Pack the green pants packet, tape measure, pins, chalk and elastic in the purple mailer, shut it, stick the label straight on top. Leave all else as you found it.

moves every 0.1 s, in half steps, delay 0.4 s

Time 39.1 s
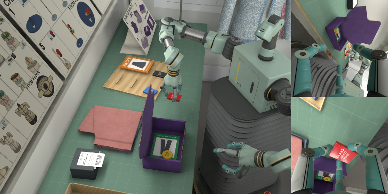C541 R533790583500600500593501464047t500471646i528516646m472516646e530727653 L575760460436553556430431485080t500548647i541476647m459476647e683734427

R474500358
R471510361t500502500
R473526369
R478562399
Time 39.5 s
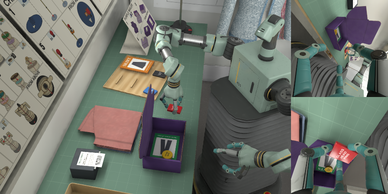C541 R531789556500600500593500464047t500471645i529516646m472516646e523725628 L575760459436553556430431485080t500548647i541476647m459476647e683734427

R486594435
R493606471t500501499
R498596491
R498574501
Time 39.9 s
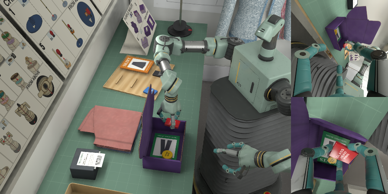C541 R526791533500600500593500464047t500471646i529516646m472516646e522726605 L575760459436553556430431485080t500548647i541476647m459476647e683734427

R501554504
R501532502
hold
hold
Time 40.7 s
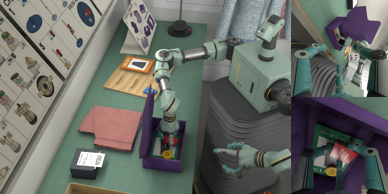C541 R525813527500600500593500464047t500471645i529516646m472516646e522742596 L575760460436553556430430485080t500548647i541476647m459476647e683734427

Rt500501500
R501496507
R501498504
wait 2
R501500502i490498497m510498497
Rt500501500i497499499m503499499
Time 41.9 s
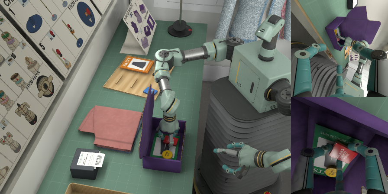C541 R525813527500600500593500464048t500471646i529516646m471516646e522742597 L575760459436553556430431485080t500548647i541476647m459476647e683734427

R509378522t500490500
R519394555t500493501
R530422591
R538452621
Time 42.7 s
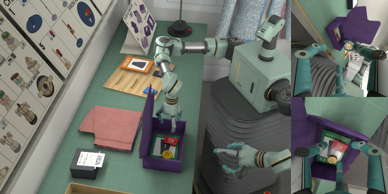C541 R527792534499600500593501464070t500457646i537522646m463522646e522728604 L575760459436553556430430485080t500548647i541476647m459476647e683734427

R516496646
R506500646500502500500
R501504646502502499500
R492508645
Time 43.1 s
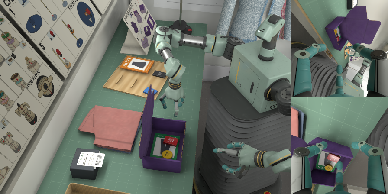C541 R533788559499600500593500464071t500456646i538522646m463522646e522725626 L575760460436553556430430485080t500548647i541476647m459476647e683734427

R488512644502502499500
R482516643
R478518642500502500500e594518622
R474520643500502500500e598518608
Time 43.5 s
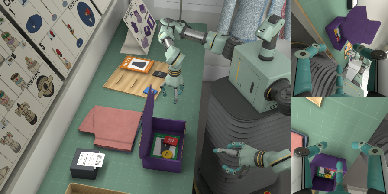C541 R533788582499600499593500462071t500456646i538522646m463522646e529726650 L575760460436553556430430485080t500548647i541476647m459476647e683734427

R472520641
R471522640502502499500
R471522640
R471520640503502500500
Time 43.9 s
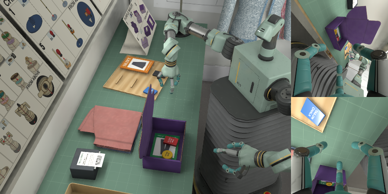C541 R531791602500600499592500462071t500456646i538522646m463522646e542729672 L575760460436553556430430485080t500548647i541476647m459476647e683734427

R472520641501502502500
R475518642
R478520642501504502500
R480524635
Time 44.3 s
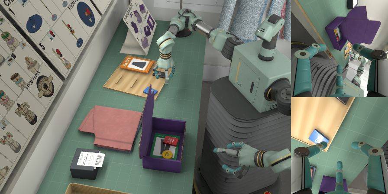C541 R525795628501600499592499461071t500456646i538522646m463522646e558733688 L575760460436553556430431485080t500548647i541476647m459476647e683734427

R482530622
R487544591
R492552558
R497542527
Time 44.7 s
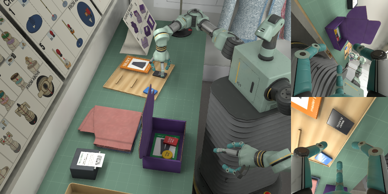C541 R520798651500600499591500459071t500456646i538522646m463522646e572738696 L575760460436553556430430485080t500548647i541476647m459476647e683734427

R499524511
hold
hold
hold
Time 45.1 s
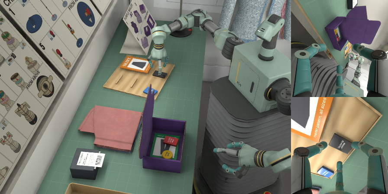C541 R518806665500600499591500459071t500456646i538522646m463522646e579740699 L575760460436553555430430485080t500548647i541476647m459476647e683734427

R502498499
hold
R502508499
R503522500
R504534502
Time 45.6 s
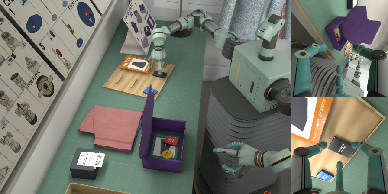C541 R517808666500600500591500459071t500456646i538522646m463522646e579740699 L575760460436553556430431485080t500548647i541476647m459476647e683734427

R504536502
R501530502
R500520500500500500500
R500512500
hold
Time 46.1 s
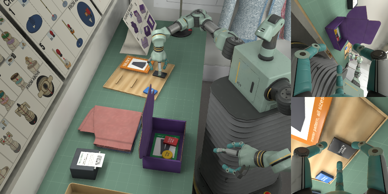C541 R518811666500600500591500459071t500456646i538522646m463522646e579740699 L575760460436553556430431485080t500548647i541476647m459476647e683734427

hold
hold
Rt500504500i497498500m503498500
Rt500512500i490494500m510494500
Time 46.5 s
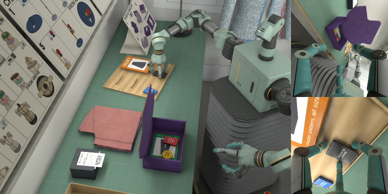C541 R517815666500600500591500459071t500456646i538522646m463522646e578740698 L575760460436553555430431485080t500548647i541476647m459476647e683734427

Rt500512500
Rt500512500i490494500m510494500
Rt500505500i501500500m501500500
Rt500502499i496498499m504498499
Rt500503498i491496497m509495497
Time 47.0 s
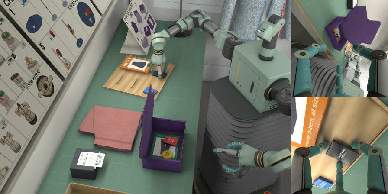C541 R518815666500600500591500459065t500460647i535520646m465520646e578740698 L575760460436553556430431485080t500548647i541476647m459476647e683734427

Rt500506497i487493496m512493496
Ri488494497
Ri489495497m512495497
Ri489496497
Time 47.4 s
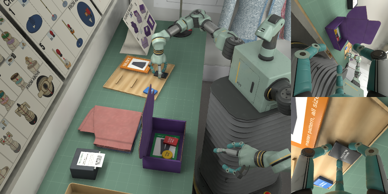C541 R518815666500600500591500459052t500469647i531517647m470518647e578740698 L575760460436553556430431485080t500548647i541476647m459476647e683734427

Rm512496497
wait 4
R502500499
hold
Rt500505499i488497497m512497497
hold
hold
R503472495
R505446488
R507428462
R511432434
R515446399
R519458377
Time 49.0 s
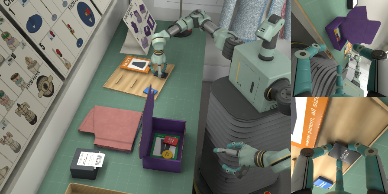C541 R517816666500600500591500459049t500470646i530516646m471517646e578740698 L575760460436553555430431485080t500548647i541476647m459476647e683734427

R522468364i487497496m513496496e426480464
R523470363e416472456 Le500496500
R525472361t500504499e413466446
R526472363i488497497m512497497e407470440
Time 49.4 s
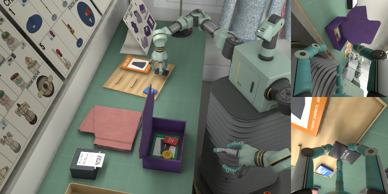C541 R519806659500600500591500459049t500470646i530517646m471517646e576739698 L575760460436553555430430485080t500548647i541476647m459476647e683734427

R526472363e403470426
R526472363e402470419 Le496498501
R526474363i487496496m513497496
R525474361t500503499
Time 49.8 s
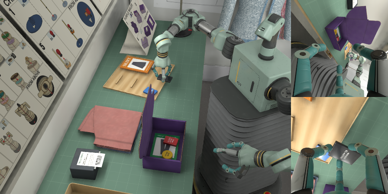C541 R522800635500600500591500459049t500470646i529517646m471517646e564735691 L575760460436553555430430485080t500548647i541476647m459476647e683733427

R525476361
R523476360i487497497
R520478360
R518480359e427484362
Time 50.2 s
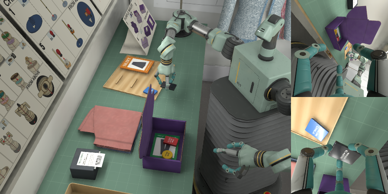C541 R526796612500600501591501459049t500470646i529517646m471517646e548730679 L575760460436553556430431485080t500548647i541476647m459476647e683734427

R512482359e437486358
R508482360i487497496e448486356
R503484361e458492356
R499486360e468492358
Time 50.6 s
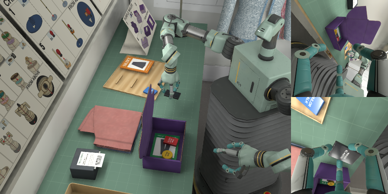C541 R530793592500600501591500459050t500470646i529517646m471517646e533727659 L575760460436553556430431485080t500548647i541476647m459476647e683734427

R492490361m513498496
R485492362
R478496363
R471496363
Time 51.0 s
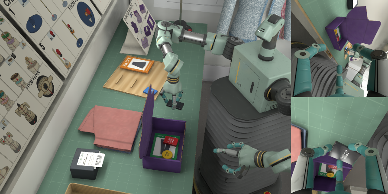C541 R532790566500600501591500459050t500470646i529517646m471517646e524725636 L575760460436553556430431485080t500548647i541476647m459476647e683734427

R465500363
R461502364t500502500
R459508368
R459518374m513497497
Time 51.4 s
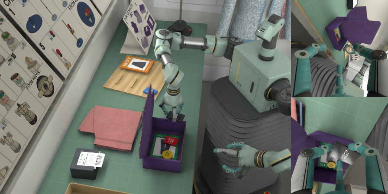C541 R530789543500600501591500459050t500470646i530517646m471518646e522724613 L575760459436553556430431485080t500548647i541476647m459476647e683733427

R467548399t500502499
R476578428
R487592461
R492586485
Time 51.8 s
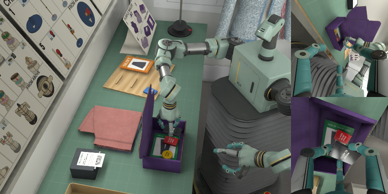C541 R524789520501600501591500459050t500470646i530517646m471518646e524725591 L575760459436553556430431485080t500548647i541476647m459476647e683733427

R497568500
R500550503
R501530502
hold
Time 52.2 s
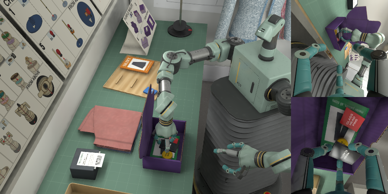C541 R519800506501600501591500459050t500470646i529517646m471518646e529732575 L575760459436553556430431485080t500548647i541476647m459476647e683733427

hold
hold
hold
hold
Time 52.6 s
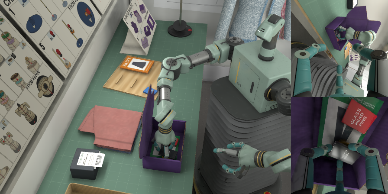C541 R519809505500600500591500459050t500470646i529517646m471518646e529739574 L575760460436553556430430485080t500548647i541476647m459476647e683733427

hold
R502496506
hold
hold
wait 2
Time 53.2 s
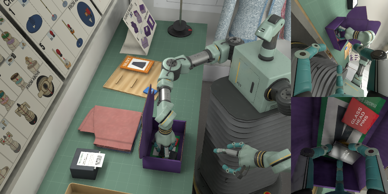C541 R519810505500600500591500459050t500470646i529517646m471518646e529739574 L575760459436553556430431485080t500548647i541476647m459476647e683733427

R501498502t500501500i493499499m507498499
R501500502t500499500i499500500m501500500
R501498502t500498500i501501500m499501500
R501490504t500497500i502501500m498502500
R501458504t500496500i503502500m497502500
R502424506t500491500i507504500m493504500
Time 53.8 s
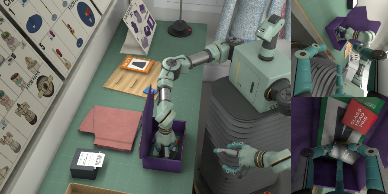C541 R519810506500600500591500459050t500470646i530517646m471518646e529739575 L575760459436553556430431485080t500548647i541476647m459476647e683733427

R510396523t500491500i506503500m494503500
R520390547500502500500i504502500m496501500
R534412584500504500500m499500500
R547442614500506500500t500498501
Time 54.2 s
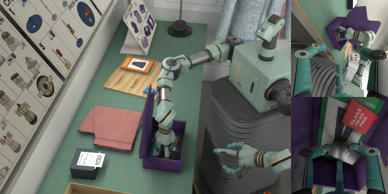C541 R519809506500600500591500459056t500467646i532519646m468519647e529738575 L575760459436553556430431485080t500548647i541476647m459476647e683733427

R552468632502506499500
R552480641500506497500
R545488645500508497500
R537492648
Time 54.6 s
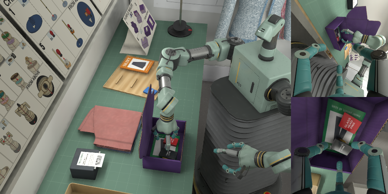C541 R520795509500600500591500458069t500458646i537522646m463522647e527727582 L575760459436553556430430485080t500548647i541476647m459476647e683733427

R526496650502508499500
R516500651502506499500
R503504652502508499500
R489508651502508499500
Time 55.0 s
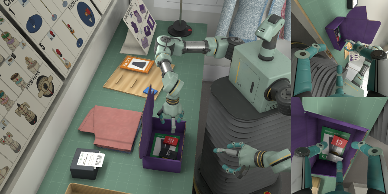C541 R529789533500600500589500455070t500457647i537522646m463522647e522724603 L575760460436553556430430485080t500548647i541476647m459476647e683733427

R476512649
R465516645502506499500
R457520642500506500500
R449522638500508500500
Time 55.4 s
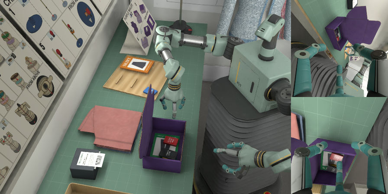C541 R532788554500600500588500452070t500457647i537522646m463522647e522724627 L575760460436553556430430485080t500548647i541476647m459476647e683733427

R442526637501508502500
R436526633501508502500
R432528632501506502500
R431528630500506500500
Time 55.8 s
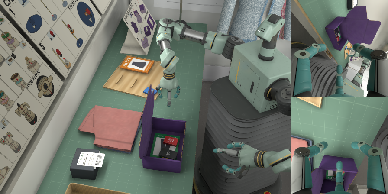C541 R527791578500600500586500448070t500457647i537522646m463522647e529726651 L575760460436553556430430485080t500548647i541476647m459476647e683733427

R433532623500506500500
R439538612500506500500
R454550583501506502500
R471556555
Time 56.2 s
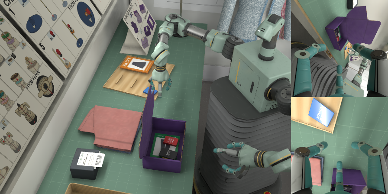C541 R516796602500600499583500444070t500457647i537522646m463522647e539730668 L575760460436553556430430485080t500548647i541476647m459476647e683733427

R486544526
R494526511
hold
hold
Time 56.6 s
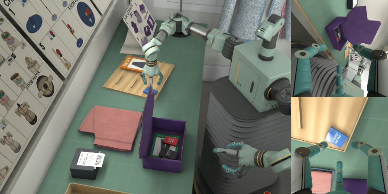C541 R505802620501600499581499442070t500457647i537522646m463522647e546733677 L575760460436553556430430485080t500548647i541476647m459476647e683733427

R503498500
hold
hold
hold
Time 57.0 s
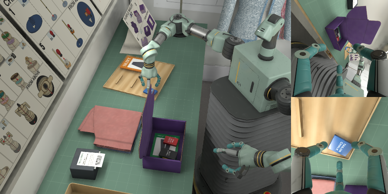C541 R503808623500600500581500441070t500457647i537522646m463522647e547736678 L575760460436553556430431485080t500548647i541476647m459476647e683734427

hold
hold
R502498499
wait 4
R502514506t500499500i501501500m498501500
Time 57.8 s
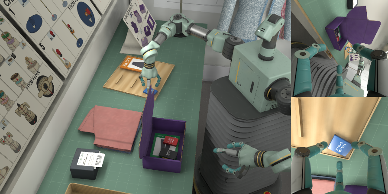C541 R503808623500600500581500441070t500457647i537522646m463522647e547736678 L575760460436553556430431485080t500548647i541476647m459476647e683733427

R502528511
R502536511
R502532509e495506494 Le494502500
R503524503i501500500
R501516502
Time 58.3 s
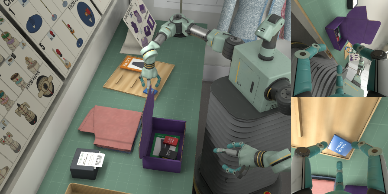C541 R503809623500600500581500441071t500456647i538522646m462522647e546736677 L575760460436553556430431485080t500548647i541476647m459476647e683733427

R501508502500500500500
hold
hold
hold
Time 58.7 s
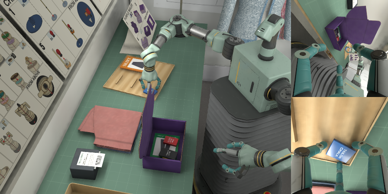C541 R503815625500600500581500441073t500456647i538522646m461522647e547737677 L575760460436553556430430485080t500548647i541476647m459476647e683734427

hold
hold
R501500502
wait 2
Rt500509500i493496500m507496500
Rt500512500i490494500m510494500
Rt500512500i490494500m510494500
Rt500506500i496498500m509495500
Rt500503499m503499499
